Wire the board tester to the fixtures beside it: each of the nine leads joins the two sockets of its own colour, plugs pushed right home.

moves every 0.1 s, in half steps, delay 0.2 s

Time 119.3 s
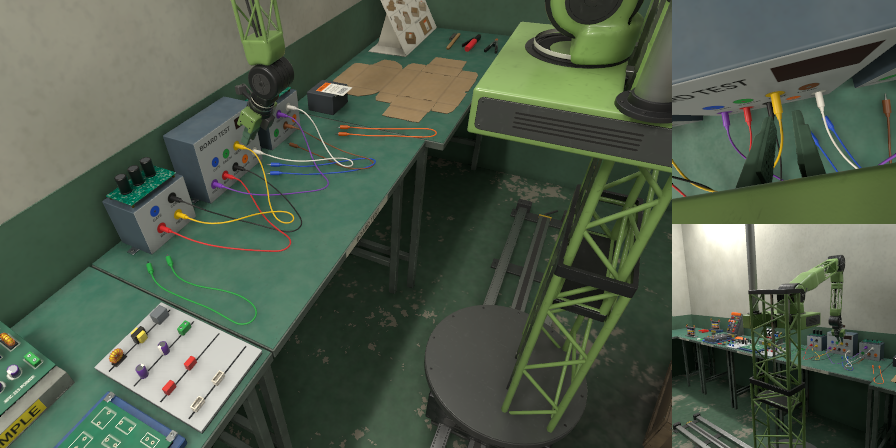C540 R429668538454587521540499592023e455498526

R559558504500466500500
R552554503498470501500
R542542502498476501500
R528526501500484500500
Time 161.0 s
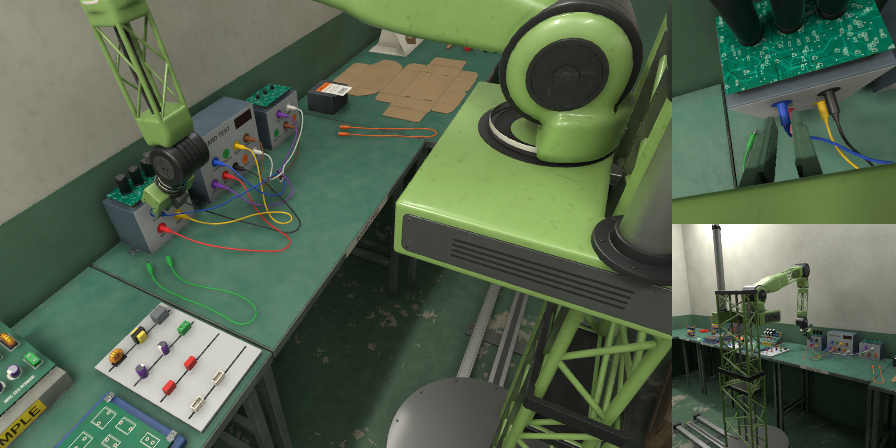C540 R383668463451581531553500585019e411501445

R508530457495534496500
R506536460497534495500
R501544465497534495500
R501550468495532496500
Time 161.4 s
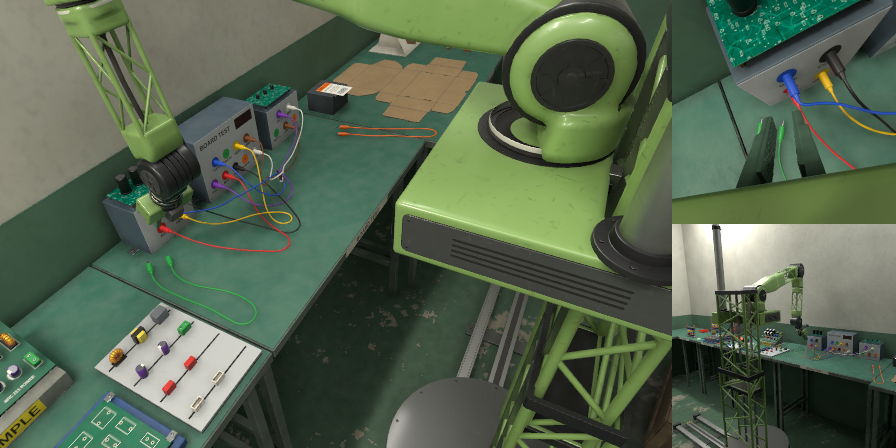C540 R385673455460584538570501572022e405505431

R504550473495530496500
R504542477495526496500
R501530486498518496500
R501514493499508498500
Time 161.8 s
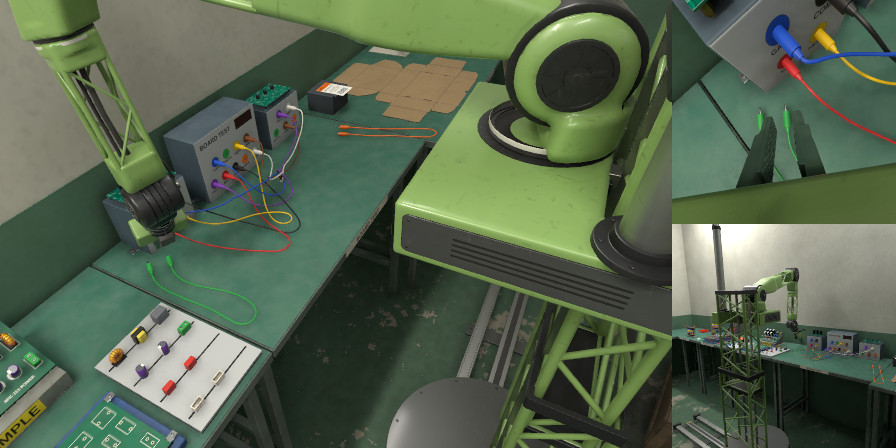C540 R386683448472586543585501553022e400514421

R501504497500504500500
hold
hold
hold
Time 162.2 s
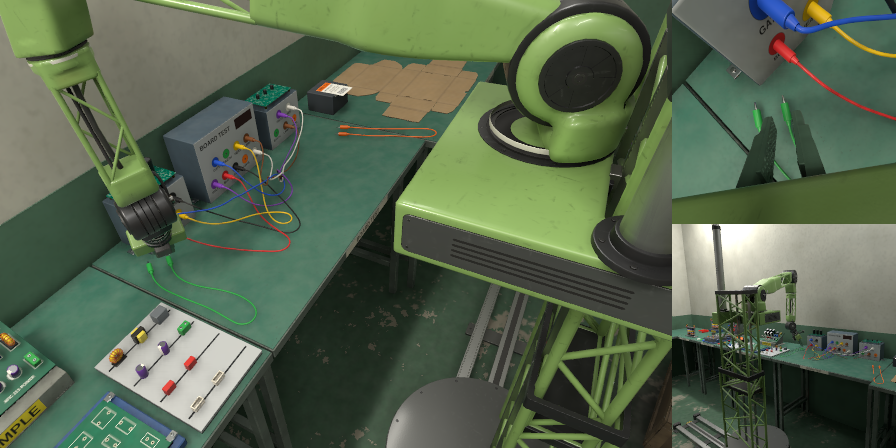C540 R386686447476587544588500547022e399516419

hold
hold
R498512505500498500500
R496528509
R494546515
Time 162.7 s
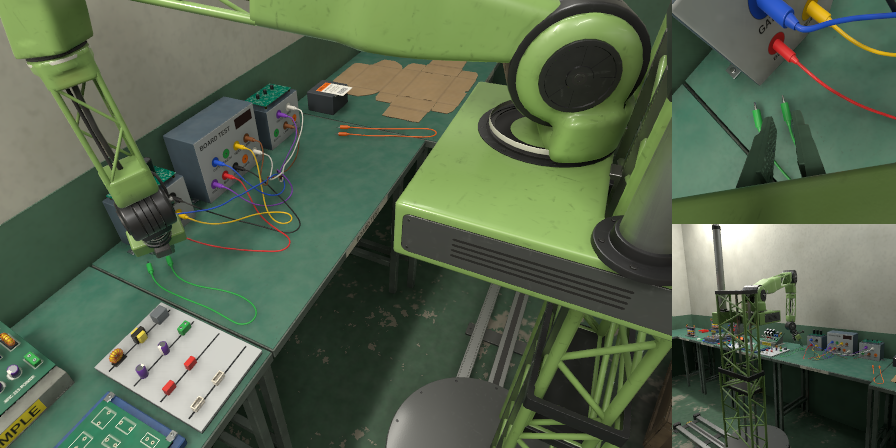C540 R386687447476586544588500548022e399517420

R492554515500498500495
R495542512
R498524505
hold
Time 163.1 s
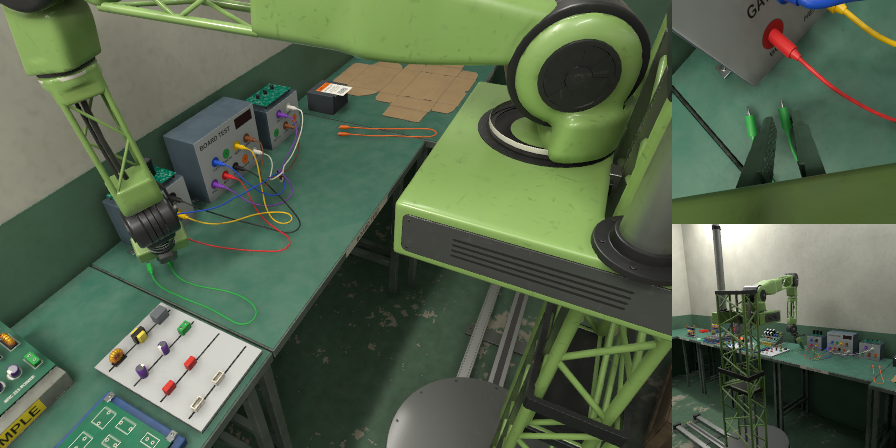C540 R385697450476587544587500549017e398526423

R500502500
R500500500500500500483
hold
hold
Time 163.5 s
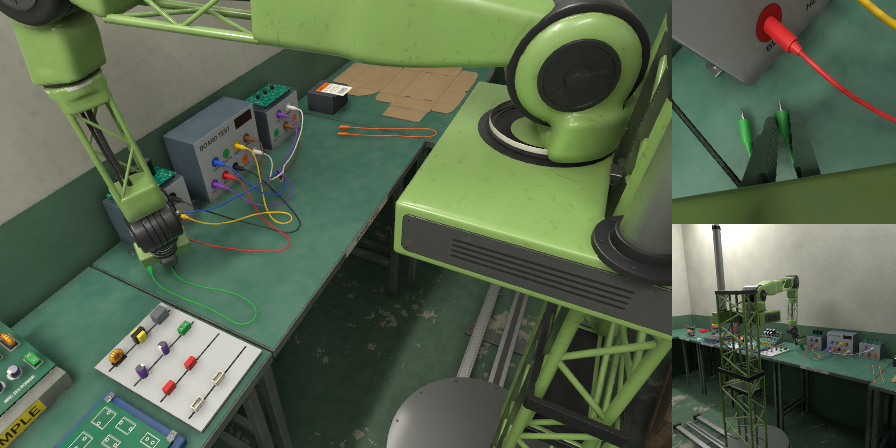C540 R384698450476587544587500549015e398527423

hold
hold
hold
R504486500
R513470500500498500500
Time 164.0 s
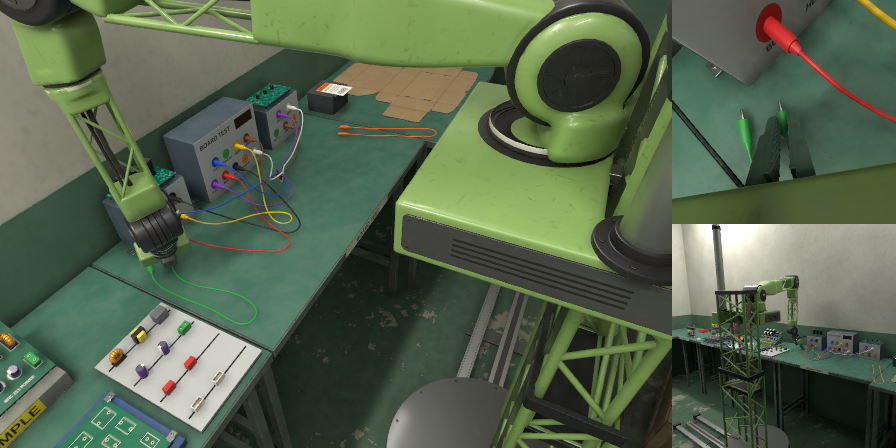C540 R384697450476587544587500549011e398527423

R526444506500494500500
R538424516499490498500
R546412525499488498500
R549412532500488500500
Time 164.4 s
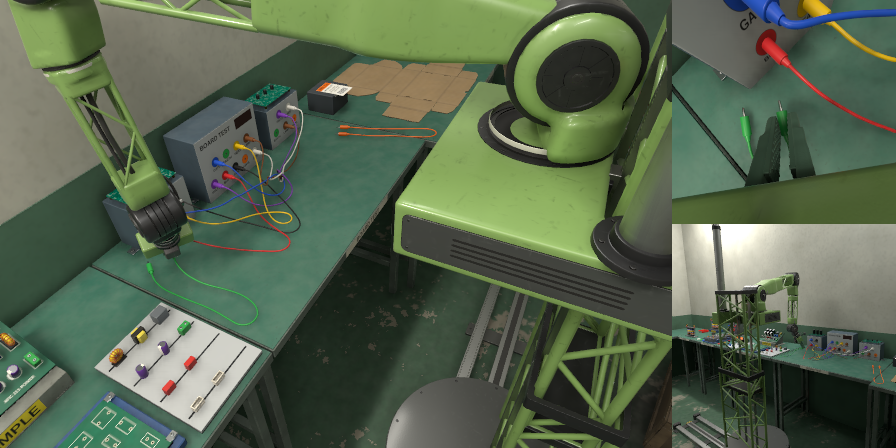C540 R390686452474587543585500553011e401516426

R547430549500486500500
R544452567500484500500
R541472587500484500500
R538484595500482500500
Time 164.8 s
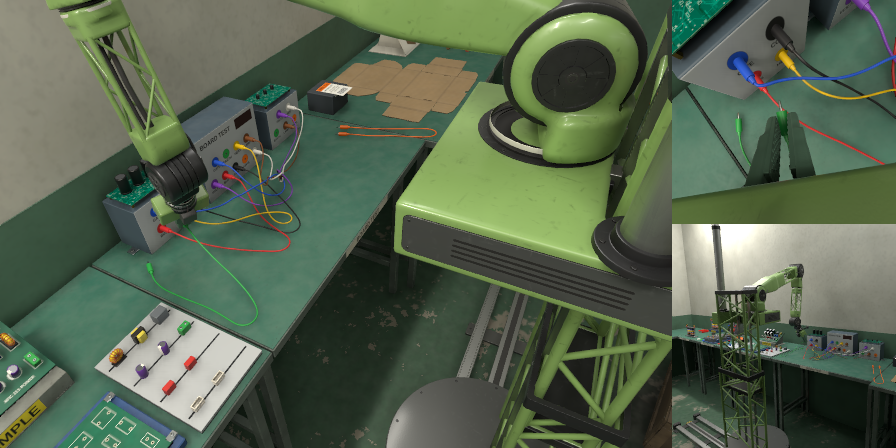C540 R401670464469587539578500563011e409501441

R538490600500482500500
R537492601500480500500
R537492601500480500500
R539494602500482500500
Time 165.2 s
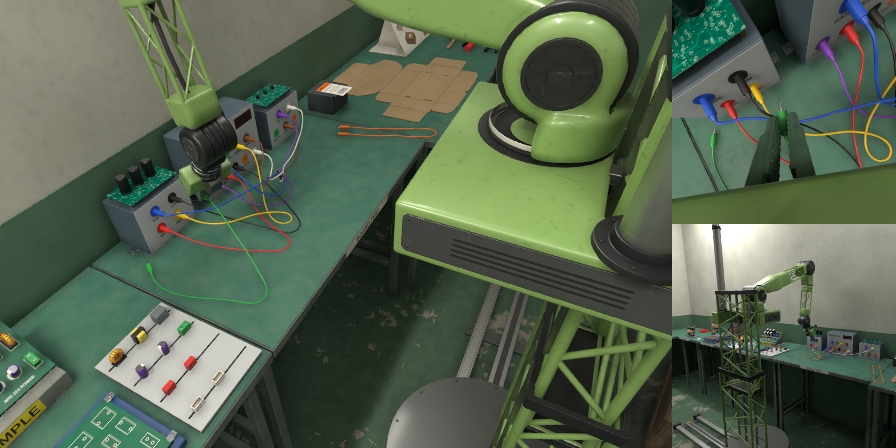C540 R408668483464587535569500572011e422498466

R539494602500482500500
R537494601498480501500
R528498601498480501500
R519506601500482500500
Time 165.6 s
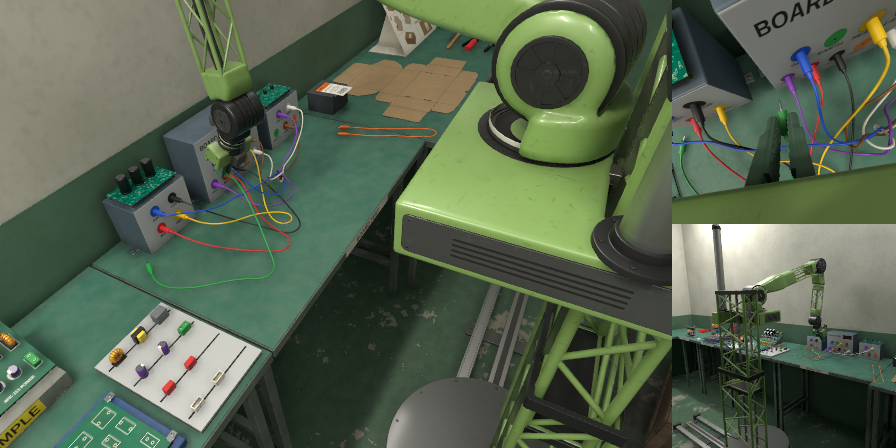C540 R417667508459587528557500582011e438497490

R506518586500486500500
R495524566500490500500
R492520541501494502500
R496510518
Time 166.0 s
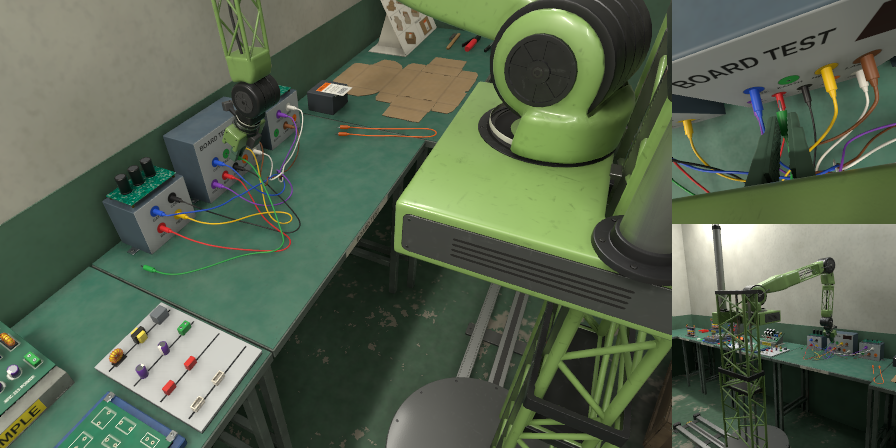C540 R418671525457587524548500588011e450500504

R498504505
hold
hold
hold
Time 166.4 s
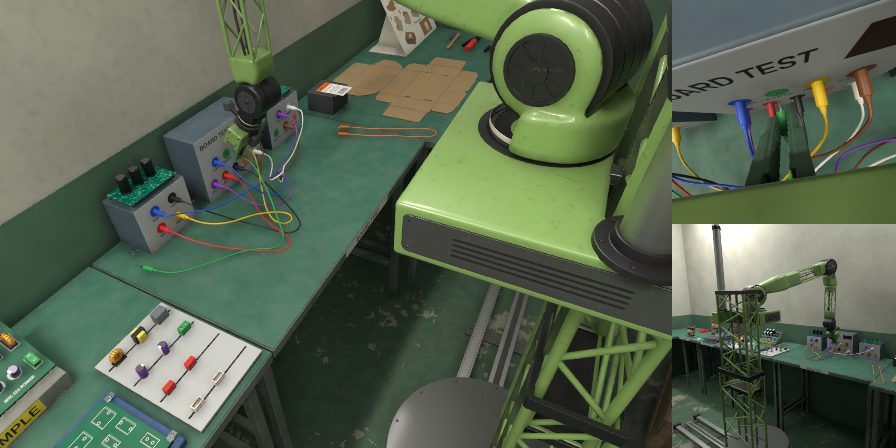C540 R417672526456587524548500588011e451502506

R496500502501498497500
R491500505
R487500505
R487500505
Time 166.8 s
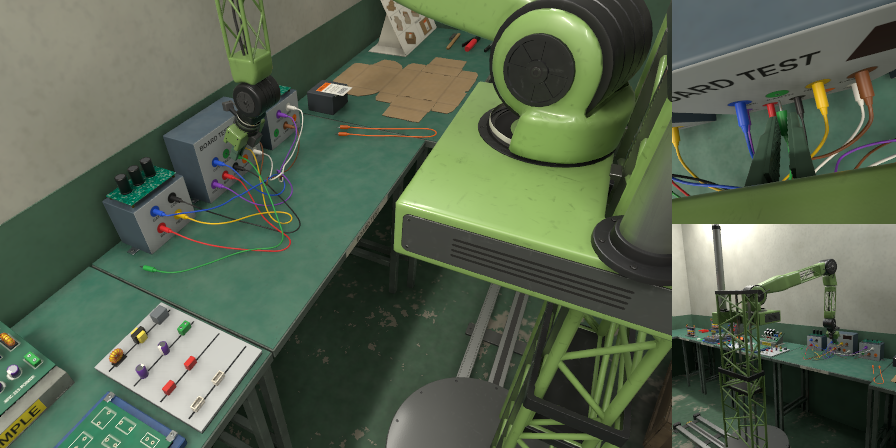C540 R417672527457587524547499588011e450502505

R484500509
R481498511
R481500511
R482500510
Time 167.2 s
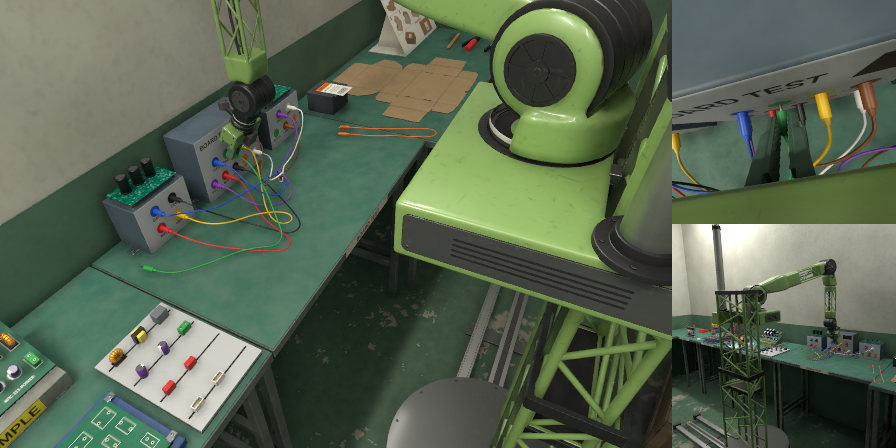C540 R414672528457587524547499588011e449502504

R486500508
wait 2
R495498503
R498498501501500502510
R500498500501500502508
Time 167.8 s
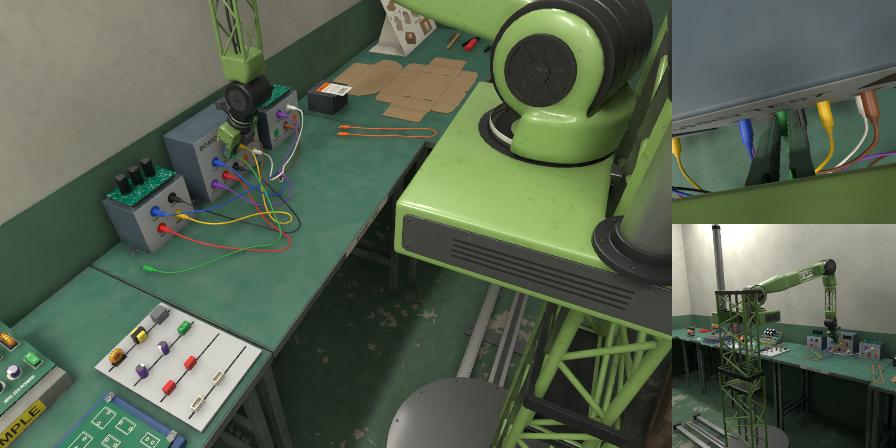C540 R412672529458587523548499588011e449502504

hold
hold
R502500499
R506488494
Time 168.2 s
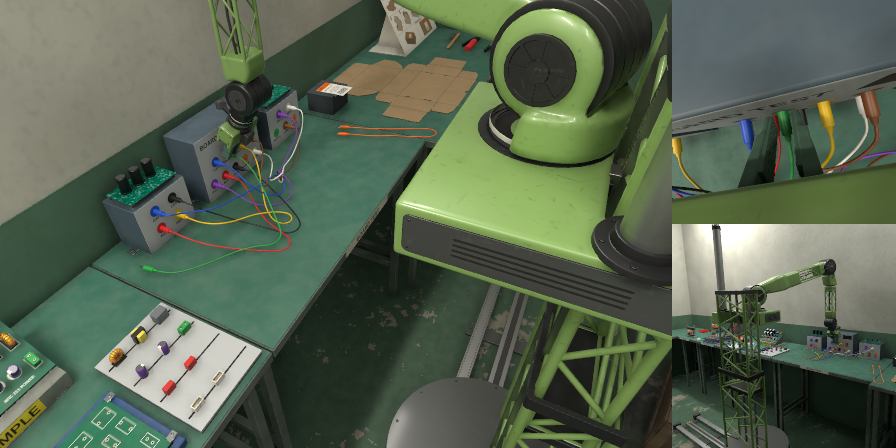C540 R412672529457587524548499588020e449502504

R509476488
R508474464500498500500
R501480438500496500500
R488490415500494500500
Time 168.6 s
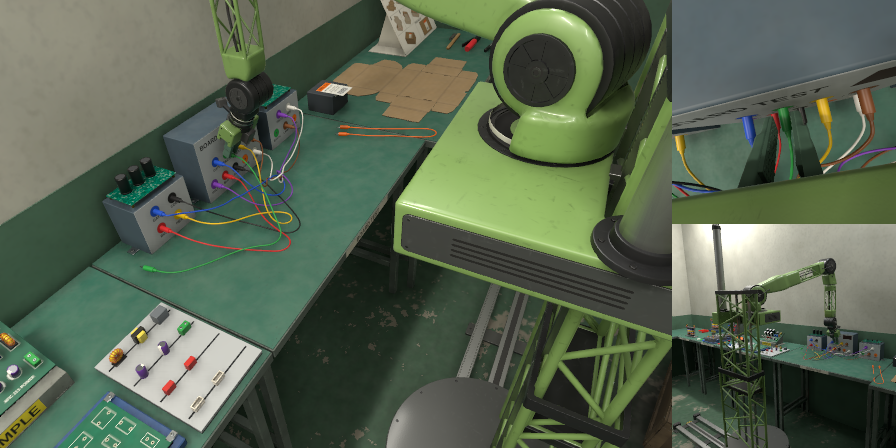C540 R414668527457587524547499588020e449498502

R478500401500492500503
R468506395500492500500
R463508395500492500500
R460506397500490500500
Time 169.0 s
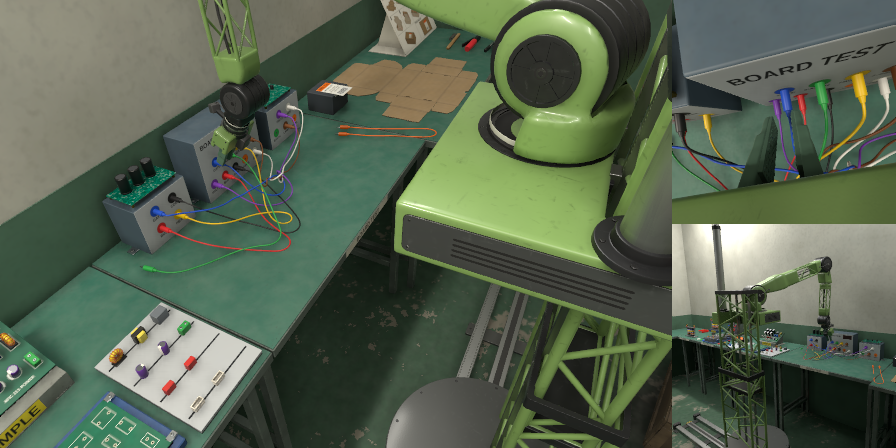C540 R411667508456587522543499590023e439496490

R456506399500490500500
R455506397500492500500
R457506396498492501500
R460508397498492501500
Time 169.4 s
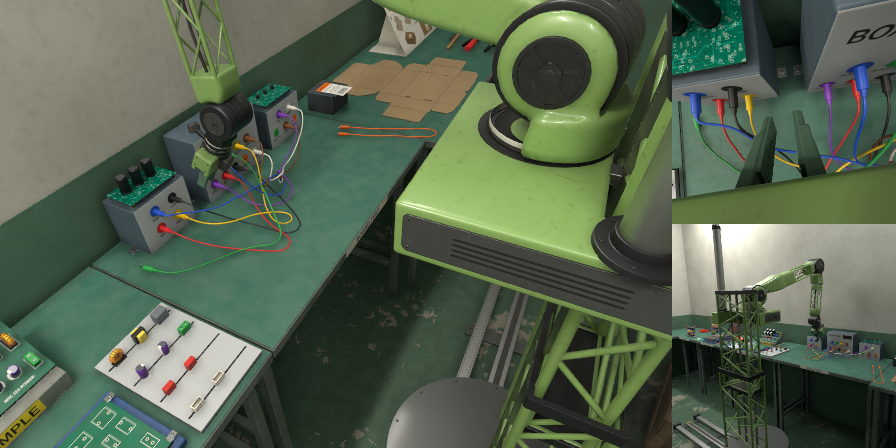C540 R402668485454587519537499593023e426498473

R461512398500492500500
R457520400500492500500
R454530407500492500500
R450546420500492500500
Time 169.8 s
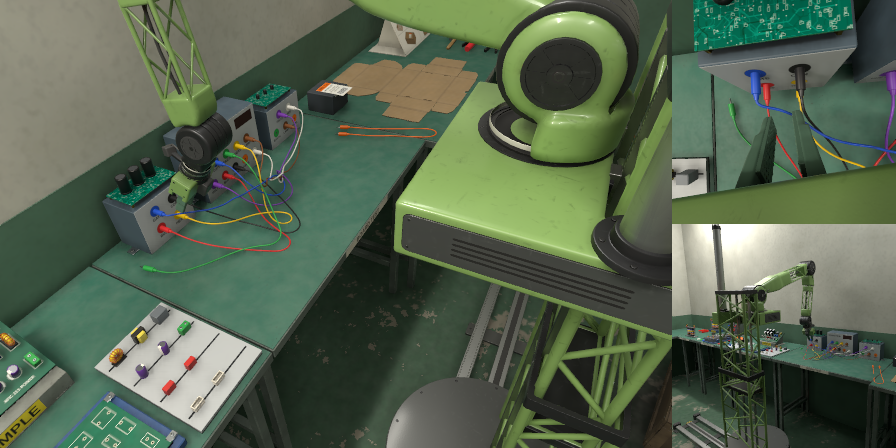C540 R393670463453587516531499595023e414501454

R445558432500494500500
R450556445500494500500
R460544456
R476526472498498501500
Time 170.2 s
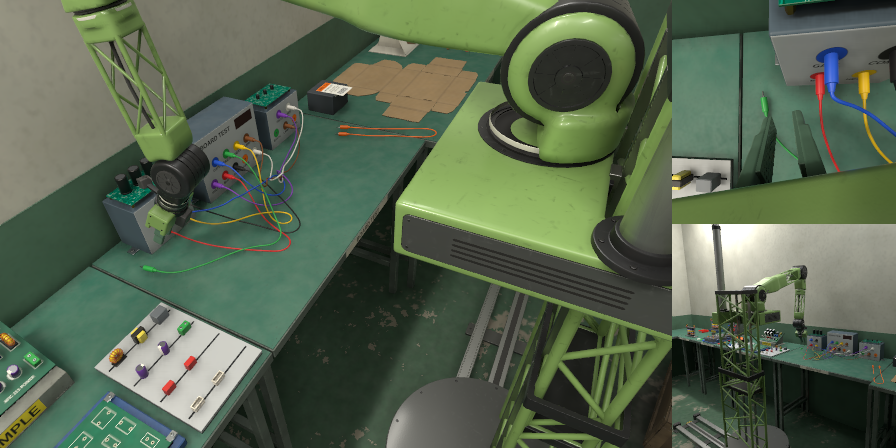C540 R382681446452587514527499596023e405512438

R488514486
R496504497500498500500
hold
hold
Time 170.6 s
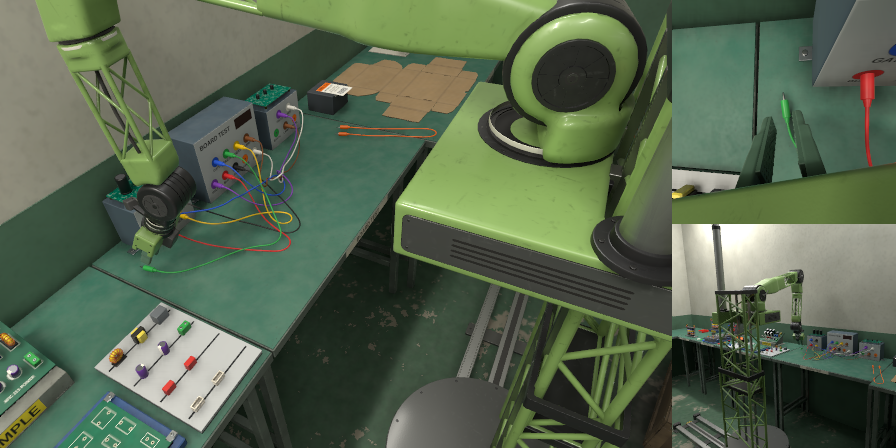C540 R377686441452587513525500597023e403516434

hold
R495512503500504500500
R489528504500510500500
R482546505500510500500
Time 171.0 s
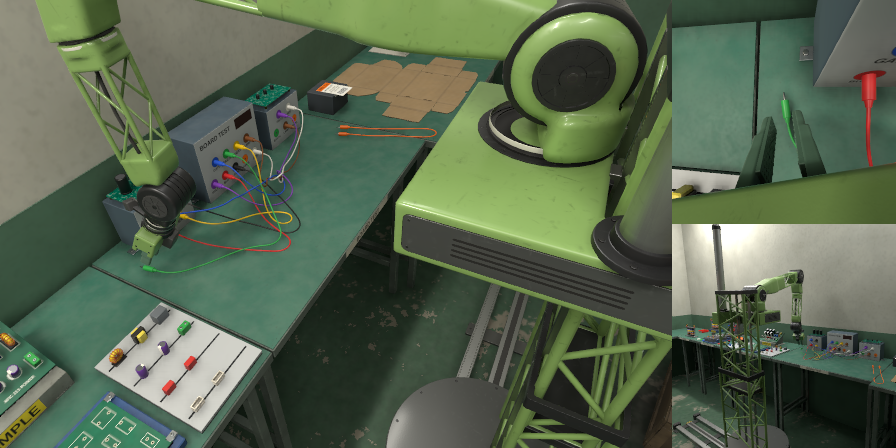C540 R376688442452587514527500596023e403516434

R481552506500508500495
R485540506
R493524504500502500500
hold
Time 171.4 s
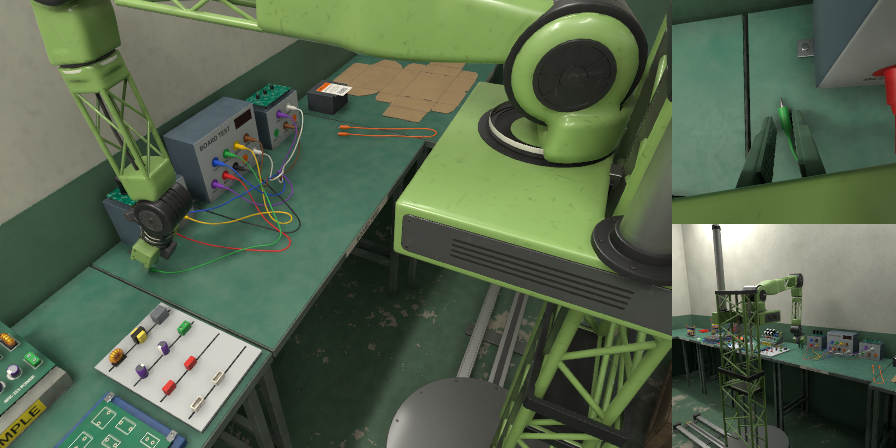C540 R373697443453587516531500595018e401526433

R500504500
R500502500500500500483
R502500499
hold
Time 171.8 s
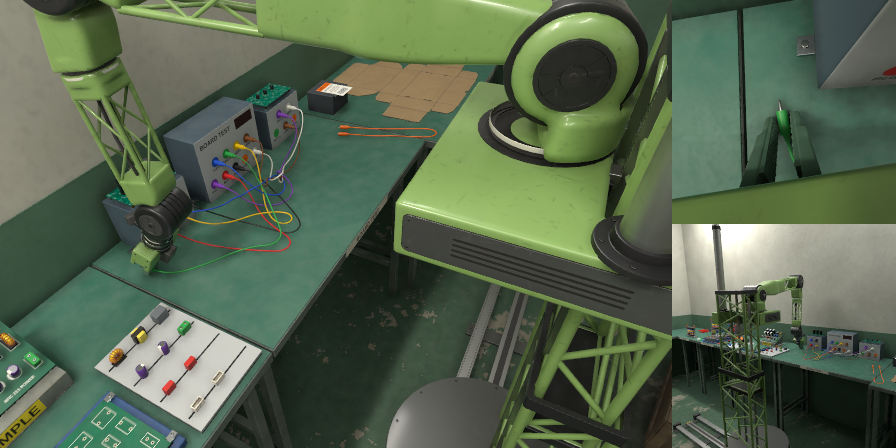C540 R372698443453587516532500595013e401527433

hold
hold
hold
R505490497
R513476495
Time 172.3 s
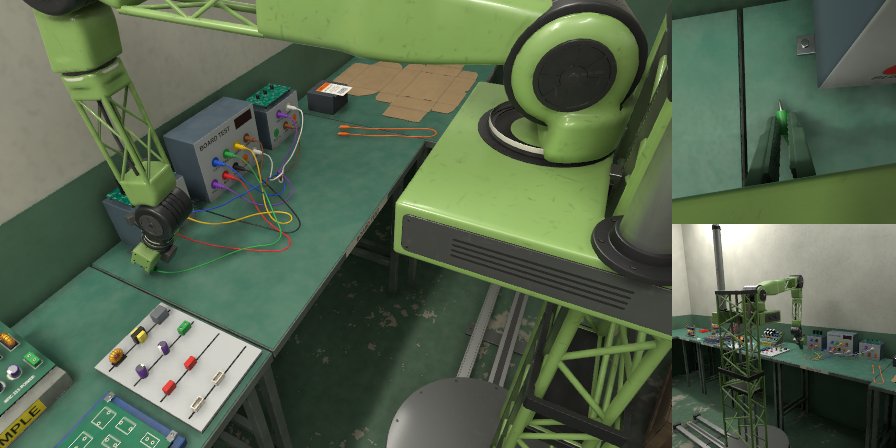C540 R373697443453587516532500595012e401527433

R525454491
R533434489
R541420487
R544416485
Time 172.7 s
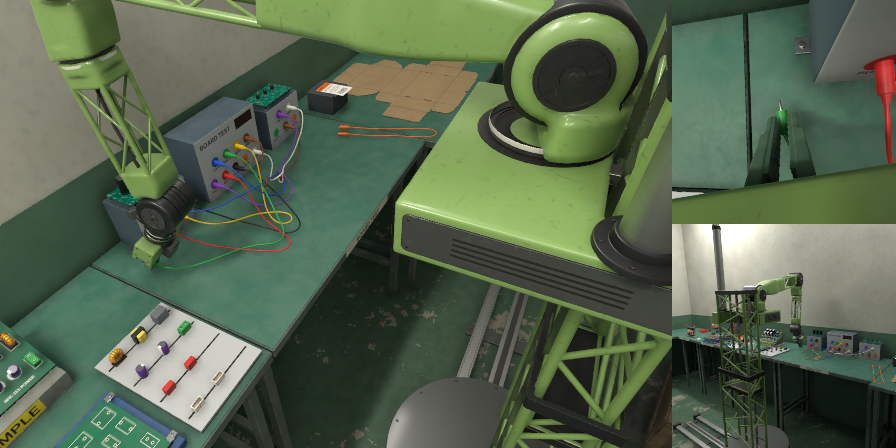C540 R377688441453587516532500595012e402518433

R544420485
R541430487
R529448491
R515468494
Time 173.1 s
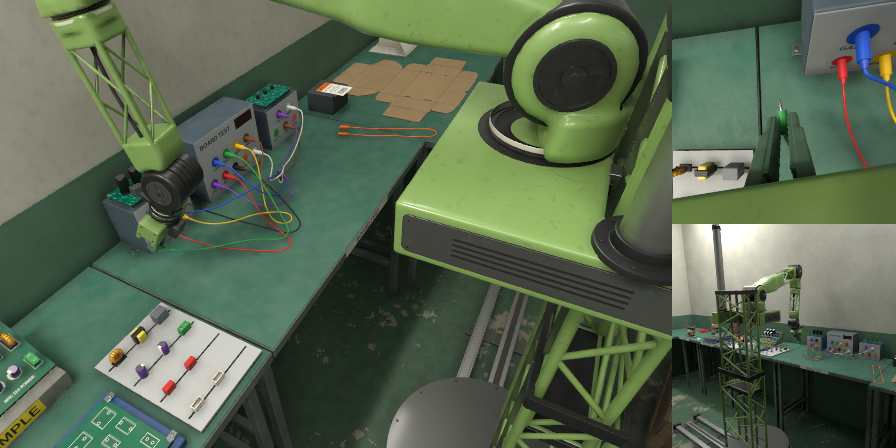C540 R387671438453587516532500595012e406501431

R507486496
hold
hold
hold
